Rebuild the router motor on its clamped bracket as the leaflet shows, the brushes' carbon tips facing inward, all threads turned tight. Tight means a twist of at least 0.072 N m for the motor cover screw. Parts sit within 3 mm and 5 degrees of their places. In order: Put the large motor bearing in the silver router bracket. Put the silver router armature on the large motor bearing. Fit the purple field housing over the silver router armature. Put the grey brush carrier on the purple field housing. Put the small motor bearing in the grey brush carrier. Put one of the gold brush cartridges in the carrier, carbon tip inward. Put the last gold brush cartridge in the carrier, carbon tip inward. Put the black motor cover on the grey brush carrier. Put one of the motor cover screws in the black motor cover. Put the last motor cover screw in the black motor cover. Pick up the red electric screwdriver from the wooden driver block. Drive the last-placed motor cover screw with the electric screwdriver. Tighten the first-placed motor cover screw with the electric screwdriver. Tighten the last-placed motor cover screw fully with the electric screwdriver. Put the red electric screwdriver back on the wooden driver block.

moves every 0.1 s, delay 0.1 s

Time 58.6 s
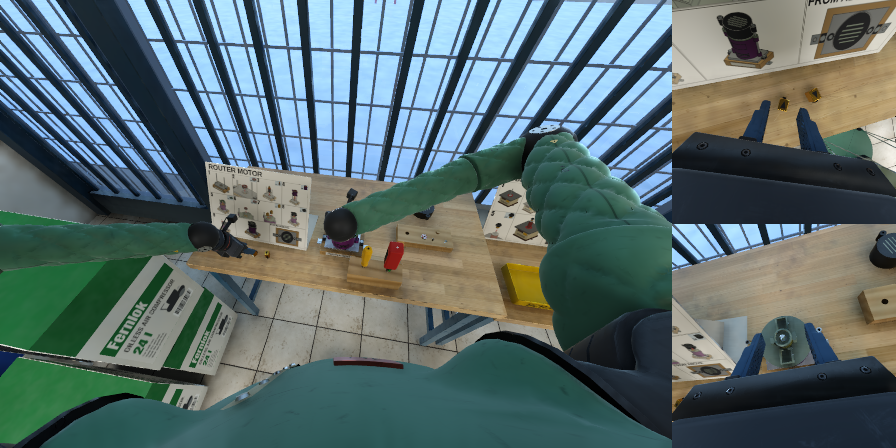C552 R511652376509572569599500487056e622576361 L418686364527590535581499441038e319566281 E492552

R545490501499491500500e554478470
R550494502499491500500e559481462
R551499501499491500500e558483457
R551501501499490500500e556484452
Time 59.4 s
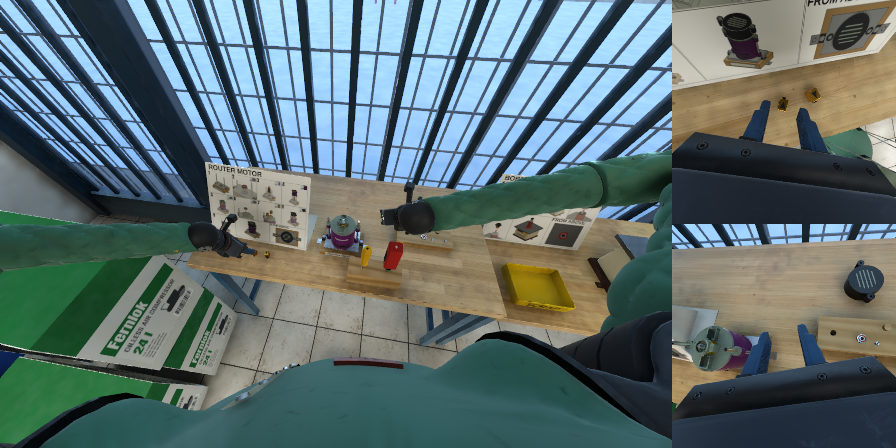C552 R551651378490574567599500515038e668560326 L418686364527590535581499441038e318566282 E492552

R549511501499491500500
R548514502499492500500
R548517501499491500500
R545520501499491500500
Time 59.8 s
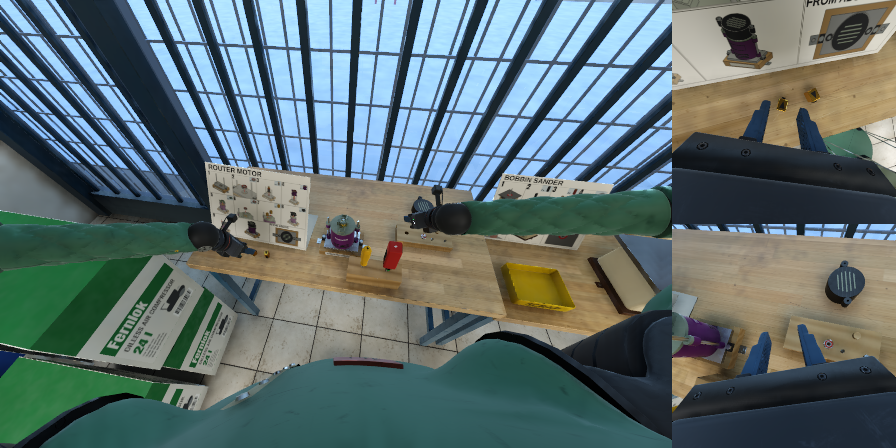C552 R571657379482575563596500527038e683560300 L418685364526590535581499441038e318566282 E492552

R542525500499492500500
R537529500499492499500
R529532500499493499500
R520531500500494500500
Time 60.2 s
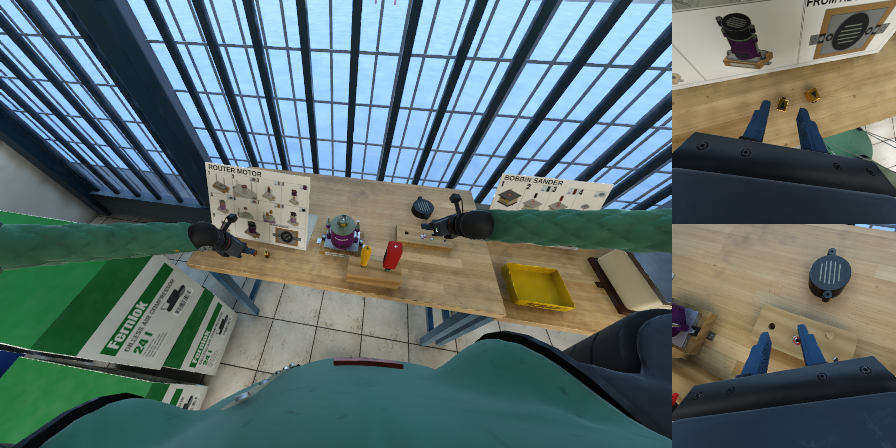C552 R589669380475576559592500539038e689559285 L417685365526590535581499441038e318566283 E492552

R510525499500496500500e497510506
R503516499e497513505
R500507498
hold
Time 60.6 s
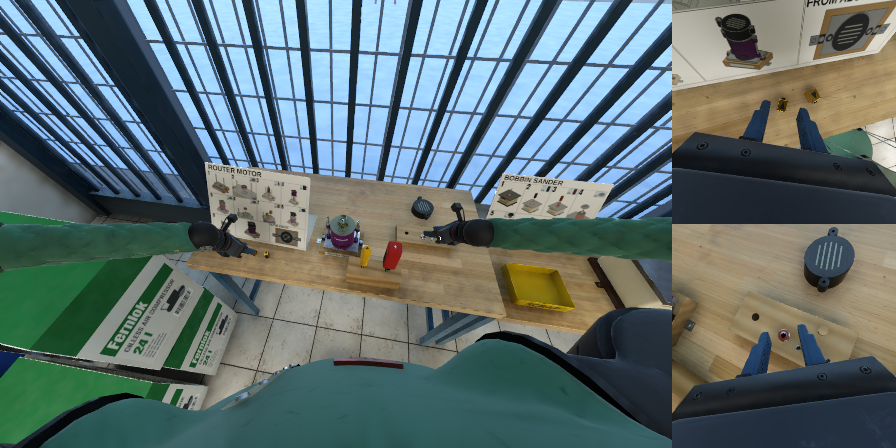C552 R593679380472577558590500544038e689562284 L417686364526590535581499441038e318566282 E492552

hold
hold
hold
hold
R498499499
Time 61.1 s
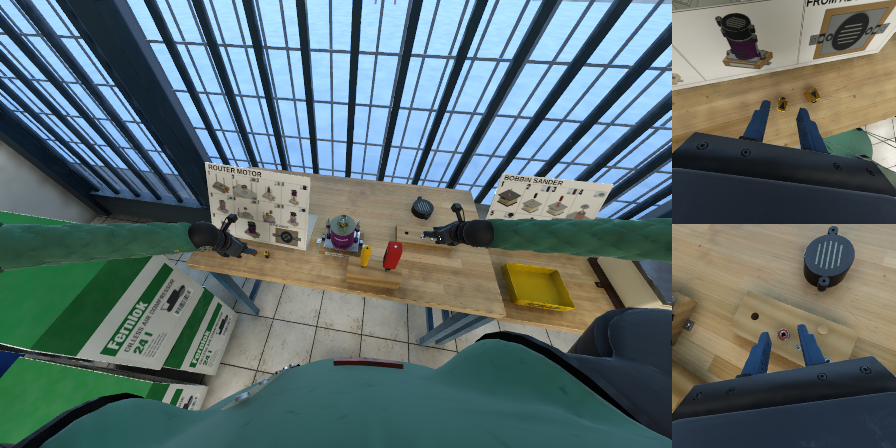C552 R593679380472576558590500544038e689562284 L418686364526590535581499441038e318566283 E492552

R497499499
hold
hold
hold
R498504501e497509506
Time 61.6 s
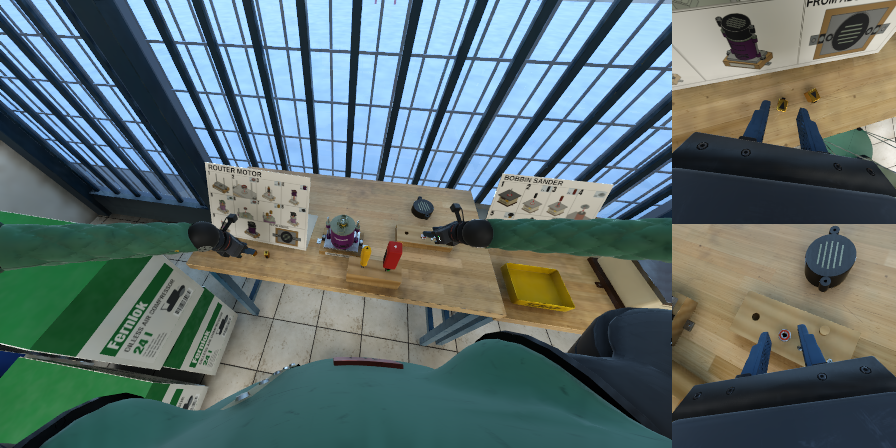C552 R593679380472576558590500544038e689563284 L418686364526590535581499441038e318566282 E492552

R496509502e496516506
R495513503e495520507
R495514504e495520507
R495513504500499500500e494519508
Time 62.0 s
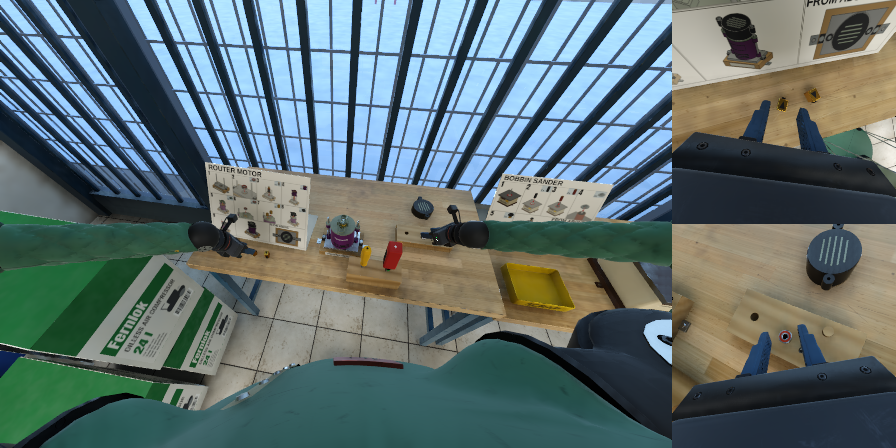C552 R592683381472577558590500544038e688568285 L418686364526590535581499441038e318566283 E492552

R496510503e495516506
R498506501e496513504
R499502500
hold
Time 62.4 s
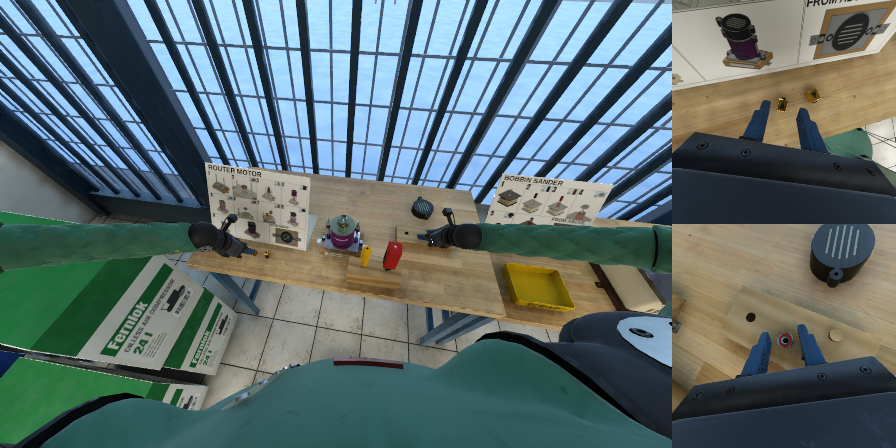C552 R590688383471577557590500544038e687573286 L418686364526590535581499441038e318566282 E492552

hold
R499499498500500500462
hold
hold
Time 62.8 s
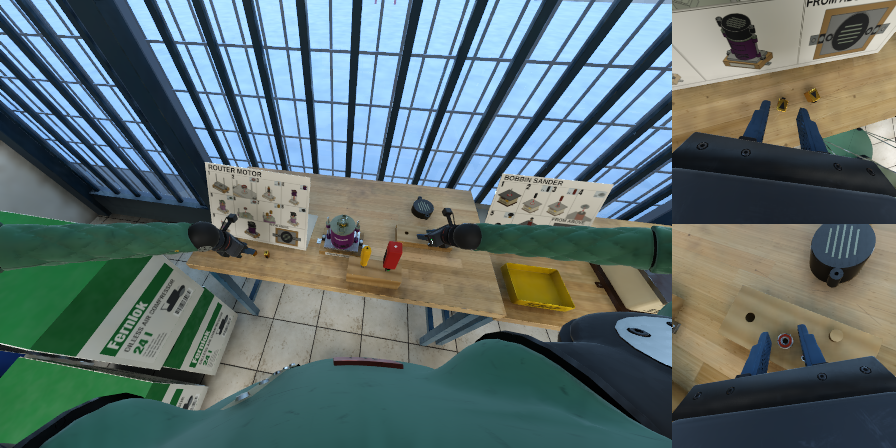C552 R590688383471577557590500544033e687574286 L418686364526590535581499441038e318566282 E492552

hold
hold
hold
R498489499
R495479499500499500500
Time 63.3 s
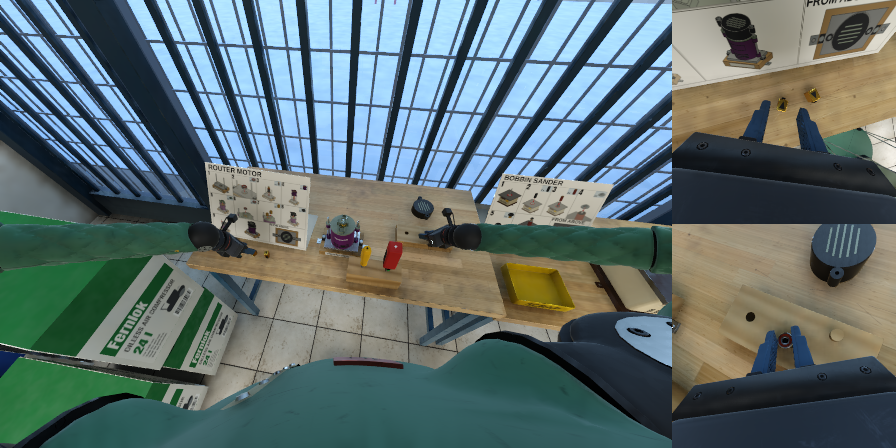C552 R590688383471577557590500544021e687574286 L418686364526590535581499441038e318566282 E492552

R484473498500497500500
R470469497500495500500
R460467497500494500500
R454468497500493500500e492505520
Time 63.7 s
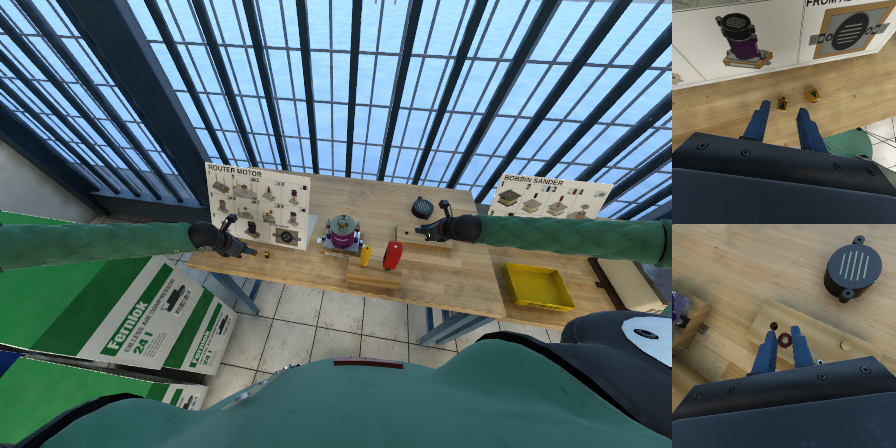C552 R581676382468577556587500549021e687571286 L417686364526590535581499441038e318566282 E492552

R451470497500493500500e489506526
R450471497500493500500
R450472497500494500500
R450474497500494500500
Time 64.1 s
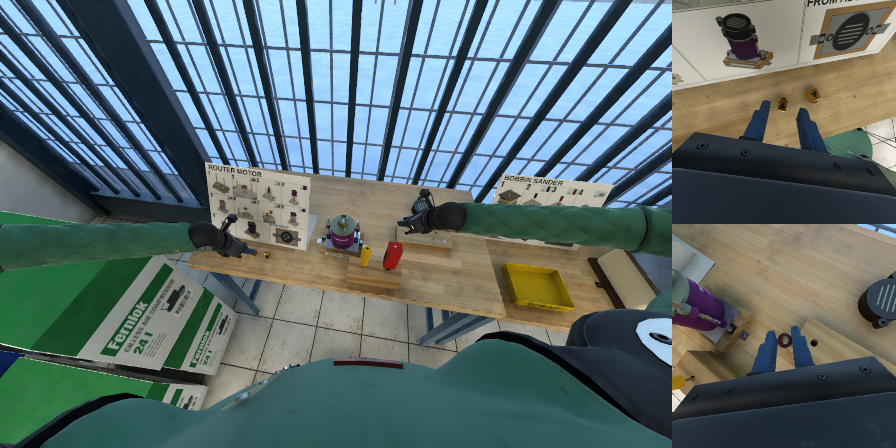C552 R561664382463577552582500558021e684573294 L418686364526590535581499441038e318566282 E492552

R448475496500493500500e480512536
R448476496500493500500e477510539
R447477496500493500500e474512540
R447480496500493500500e471514540
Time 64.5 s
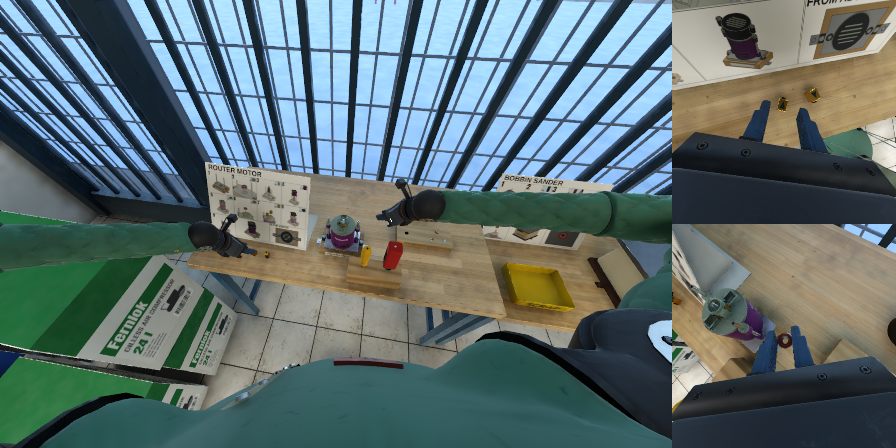C552 R539654380458577548576500565021e676577308 L418686364526590535581499441038e318566282 E492552

R446483496500493501500e468514541
R446486496500493501500e466514541
R453494496500493500500e467514536
R461502496500494500500e470513530
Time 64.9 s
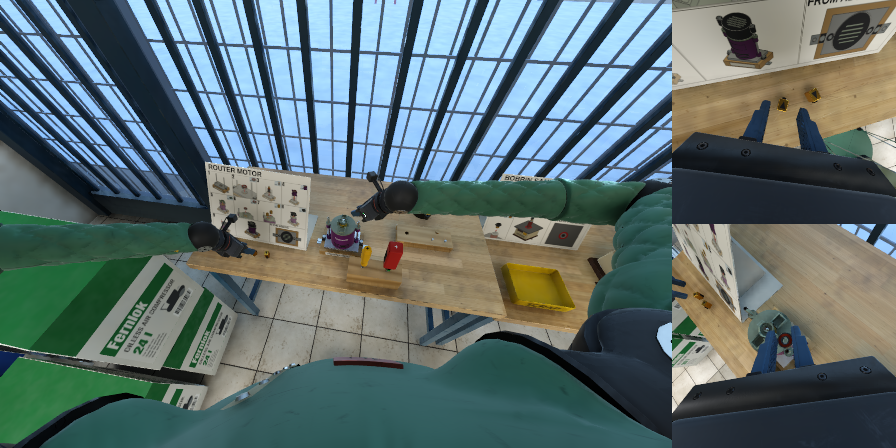C552 R516648379453577543568501573021e664583324 L418686364527590535581499441038e318566282 E492552

R476509497501495500500
R488512498
R497507498500499501500
R500502498
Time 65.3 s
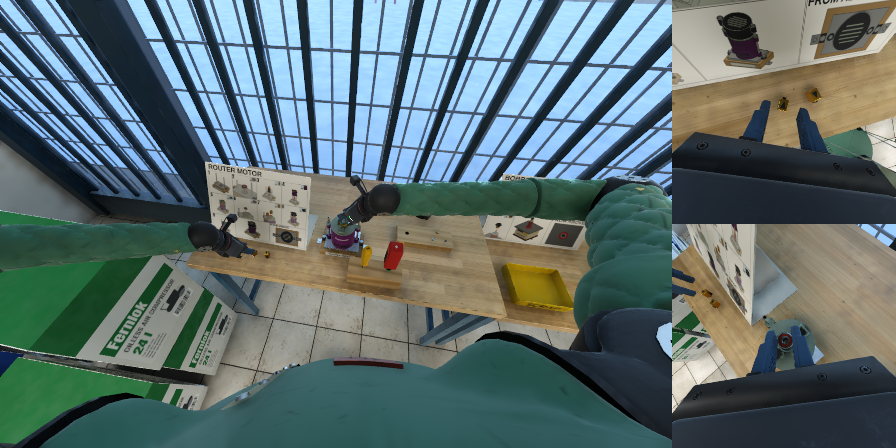C552 R507652378451577541564500577021e656588332 L418686364527590535581499441038e319566281 E492552

hold
hold
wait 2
R502499499
hold
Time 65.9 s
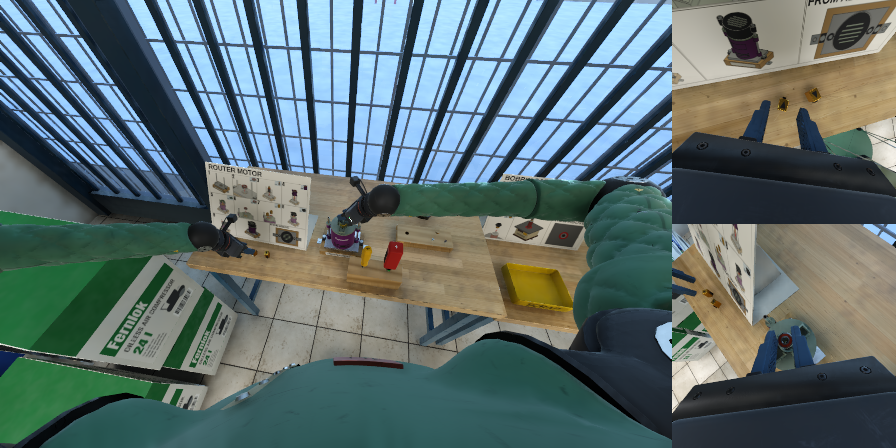C552 R506652378450577541564501577021e656588332 L418686364527590535581499441038e319566282 E492552

hold
hold
R501503499
R501506499
R501507499
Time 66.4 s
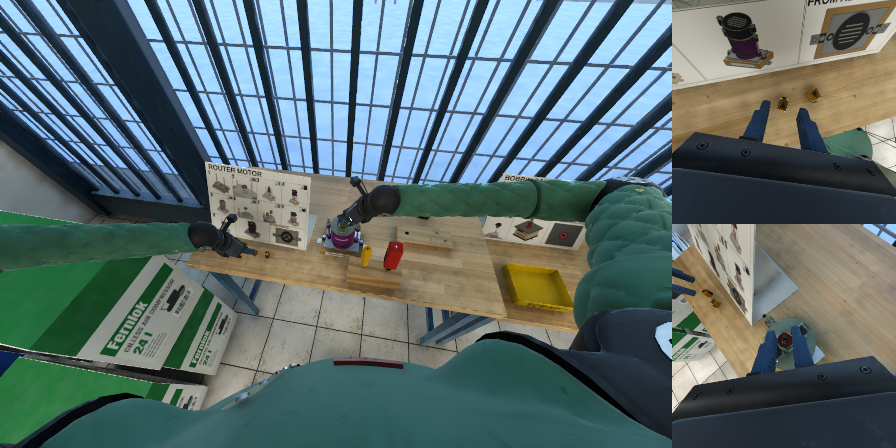C552 R507653378450577541564501577021e656589331 L418686364527590535581499441038e318566282 E492552

R501506499
R501506498
R500505498
R500503499
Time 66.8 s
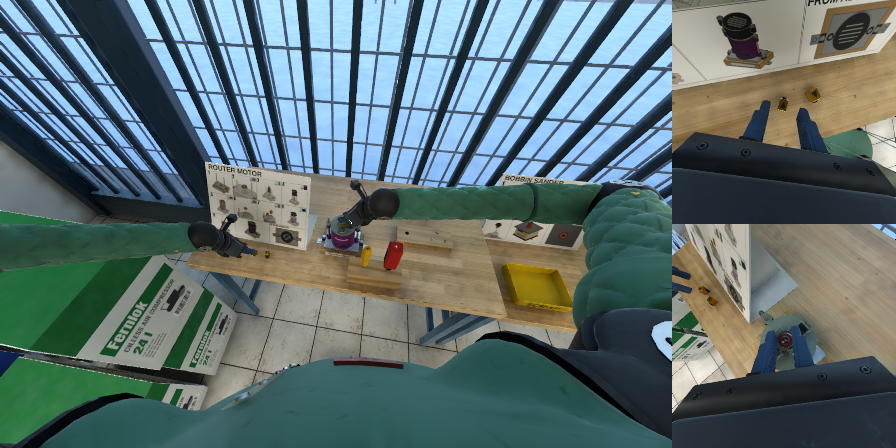C552 R507656378450577540564501577021e656590331 L418686364527590535581499441038e319566282 E492552

hold
hold
R501502499500500499510
hold
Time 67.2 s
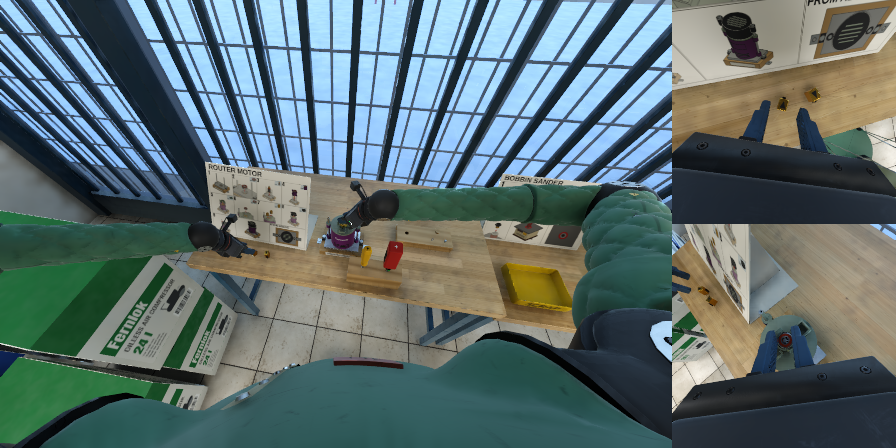C552 R507657379450576541564500577021e656591331 L418686364527590535581499441038e319566282 E492552

hold
hold
hold
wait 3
R502494496 L502504501500501501500
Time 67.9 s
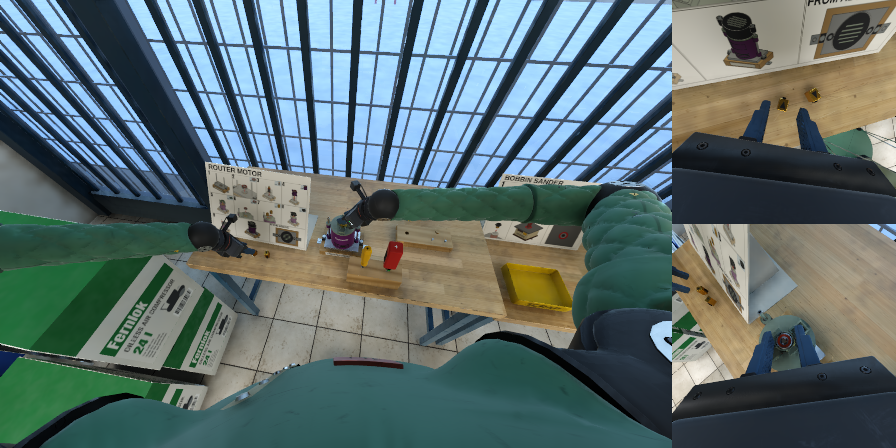C552 R507657379450576541564500577030e656591331 L418686364527590535581499441038e318566282 E492552

R506487496499502500500e503491501 L504510503500502501500
R516485503500507500500e506490497 L505514504500502500500
R527489511501512500540 L505515504500502500500
R539496517501516500540 L504514503
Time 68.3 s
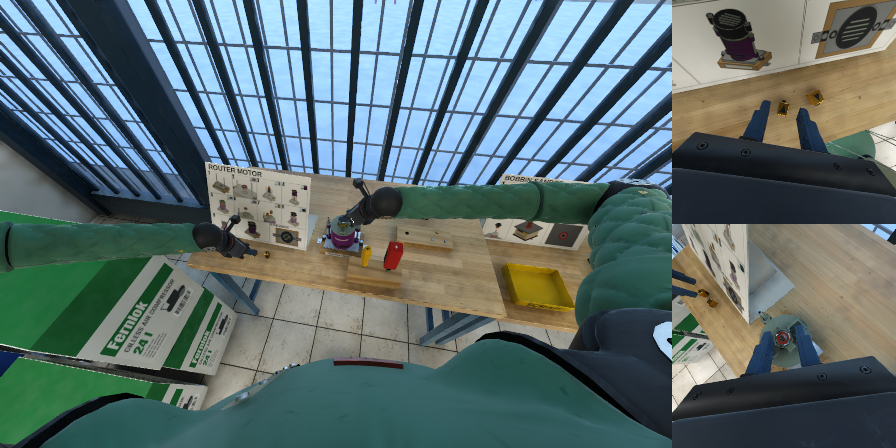C552 R510653379453577543567500574031e658588329 L419690365527590535579500439038e320568285 E492552

R548502522500518500540e519495480 L504509502500500500462
R552507524500518501540e518493480 L502504500
R553508525501517500540e517495480 L501500499
R552510524501517500531e514497482
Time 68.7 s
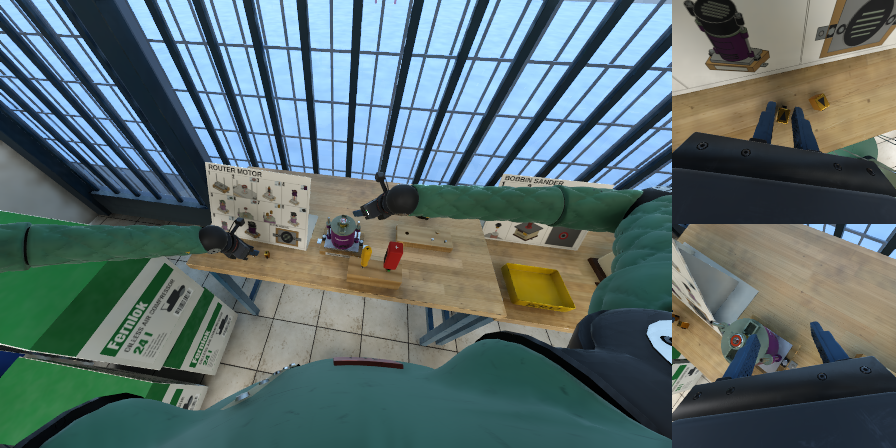C552 R529654388464576554584501555079e666586320 L420695367527590534579500439015e322571287 E492552

R552512524501517500500e512497484
R551513524501516500500e509499486
R553514524501517500500e508498488
R551514522501516500500
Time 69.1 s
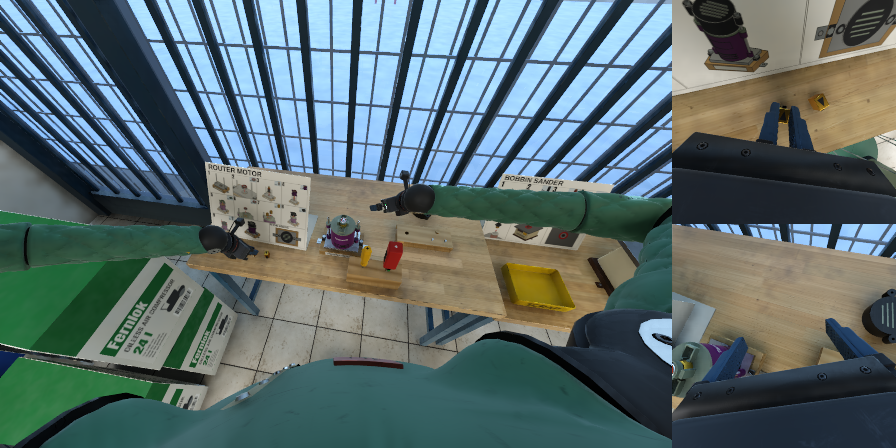C552 R552659399478576562595501532110e673584311 L420694367527590534579500439014e322571288 E492552

R551515522501516499500
R551516522501517499500 L500499499
R550517521501517500500e500503498
R549519521501516500500e498504501
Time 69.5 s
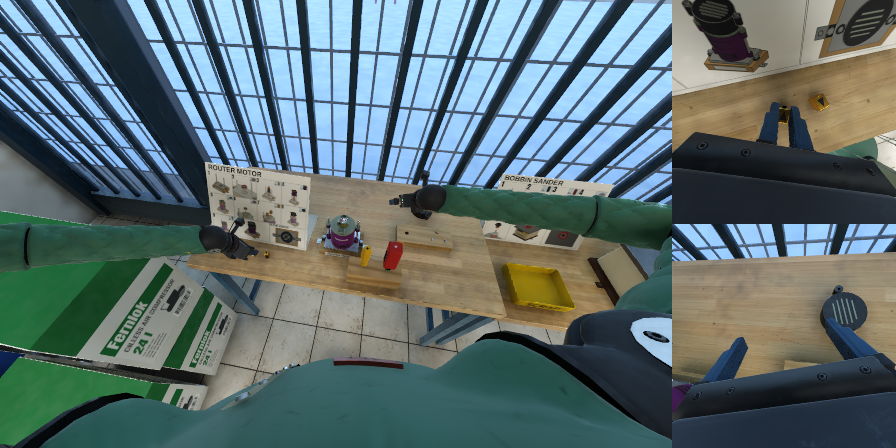C552 R574666409495575566600500508110e676583306 L420695367527590534579500439014e322571288 E492552

R547520521501516499500e497506503
R542522518500516499500
R535520514500515500500
R523517508501511500500
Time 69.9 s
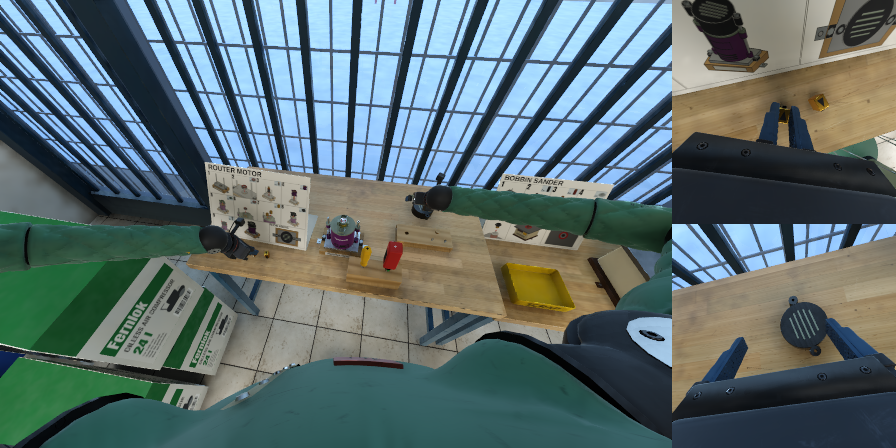C552 R594676418511575566599500484110e676585305 L420695367527590534579500439014e322571288 E492552

R511512503501507499500
R503506500500504499500
hold
R499498499
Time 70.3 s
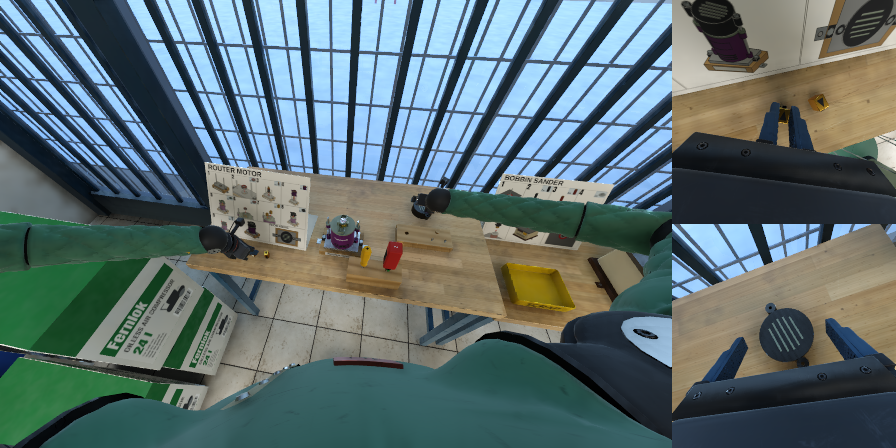C552 R601682421519574564596500472110e674588306 L420695367527590534579500439014e321571287 E492552

hold
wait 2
R499498499 L499499499
L498499499
hold
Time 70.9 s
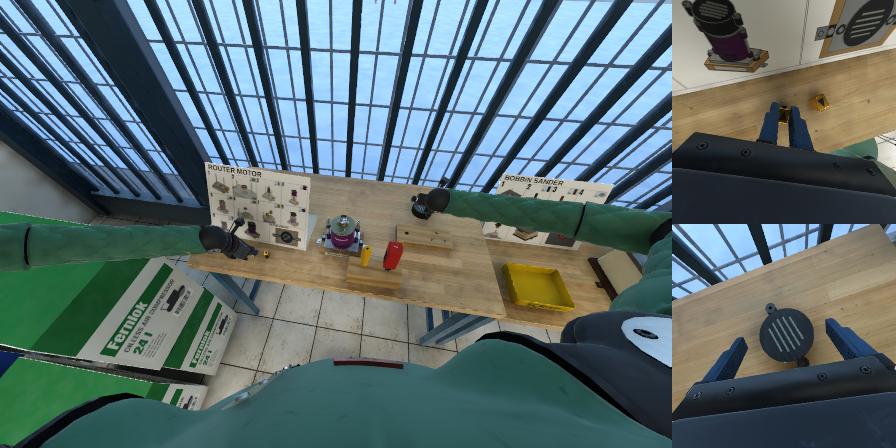C552 R601682421519574564596500472110e674588306 L420695367527590534579500439014e322571287 E492552

R499498498
hold
R499498499
L501495499
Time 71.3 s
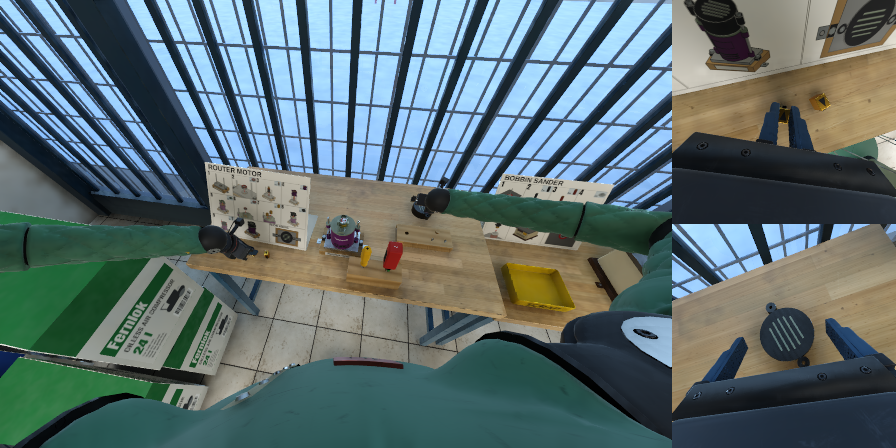C552 R601682421519574564596500472110e674588306 L419695367527590534579500439014e322571287 E492552

L502486499500499500500
L511477500500497500500e502494506
L524472500500495500500e506496513
L537471501500493500500e511501521
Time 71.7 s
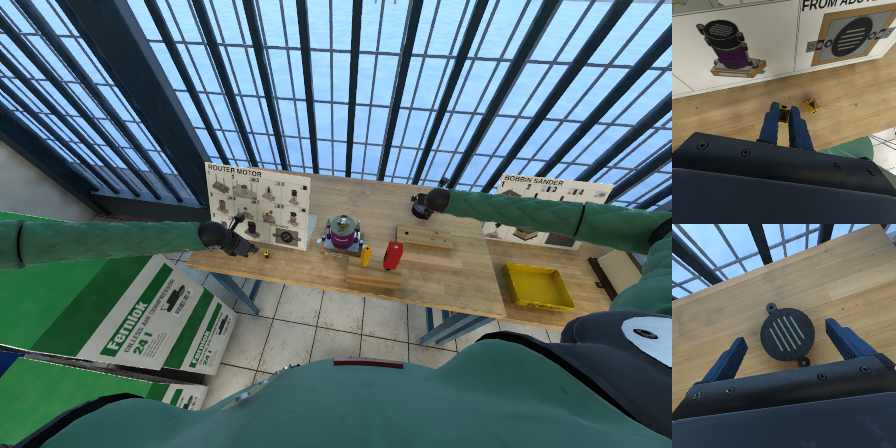C552 R601682421519574564596500472110e674588306 L423688367526590535581499441014e321570287 E492552

L545470501500493500500e516505527
L548472501500493500500e520508531
L549473501500492500500e524508535
L549475501501493500500e527508537
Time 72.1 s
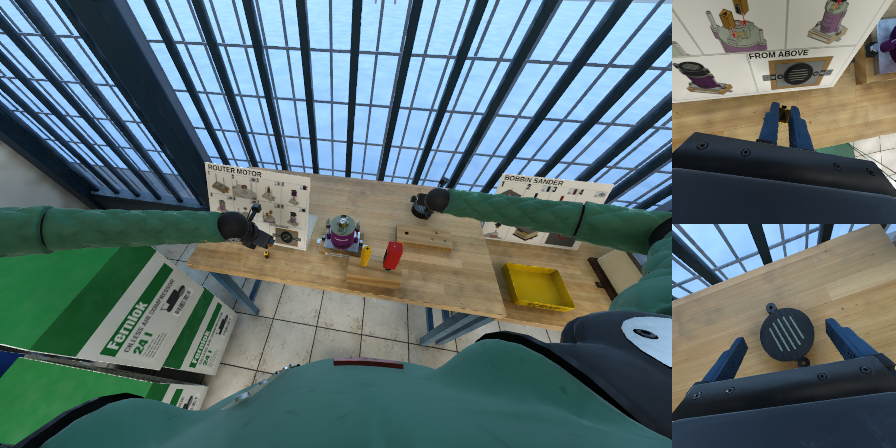C552 R601682421519574564596500472110e674588306 L442676368522590537587499451014e326571296 E492552

L549475501501493500500e530507539
L549476501500493500500e533507540
L549477501500493500500e536507540
L550478501500493500500e540508540
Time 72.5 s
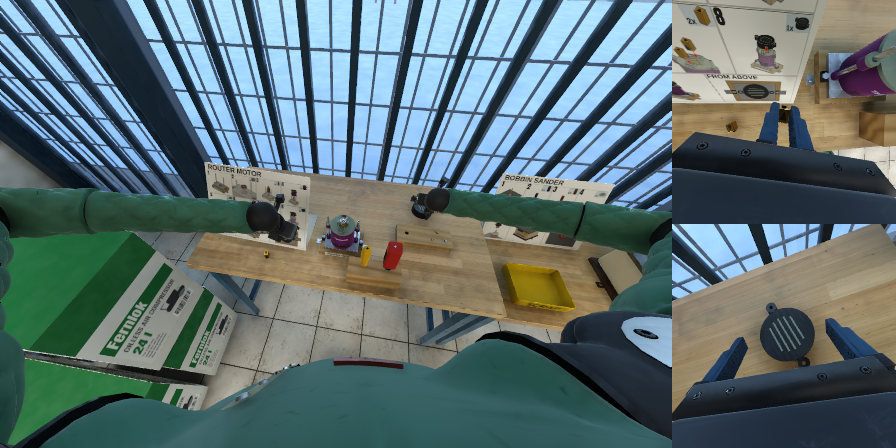C552 R601682421519574564596500472110e674588306 L464665369517590540592500460014e338574312 E492552

L550480501500493500500e542507539
L550480501500493500500e544506538
L551481501500492500500e549507538
L550484500501492500500e550508535
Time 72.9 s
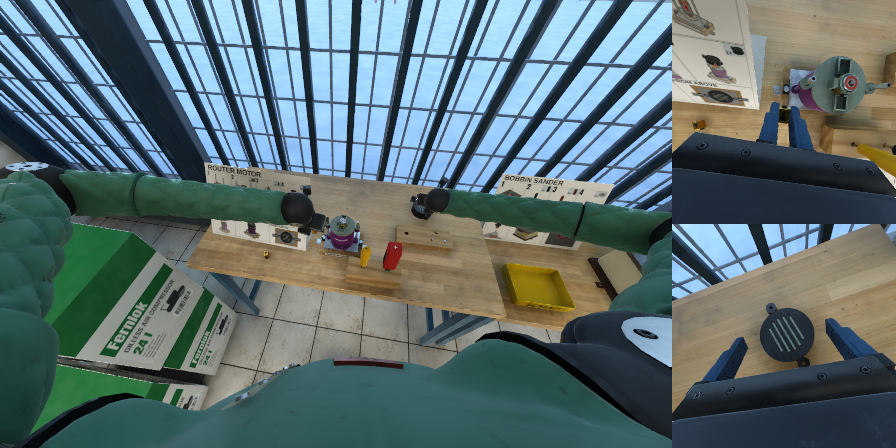C552 R600682421519574564596500472110e673588306 L486657370513590541596500471014e355577328 E492552

L545487500501493500500e546508529
L535493500500494500500e539508522
L523499500500494500500e529510514
L512501499e519507508
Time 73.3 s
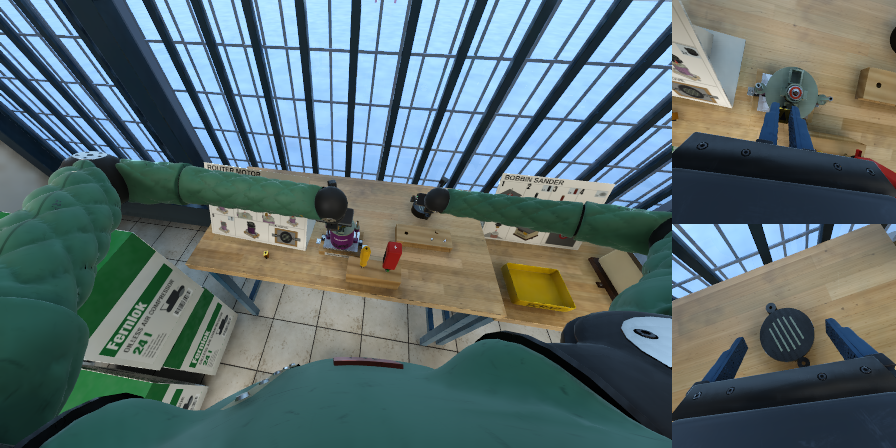C552 R600682420519575564596500472110e673588305 L502653370508590542598500480014e374579340 E492552

L503501499
L500499499500500499500
hold
hold
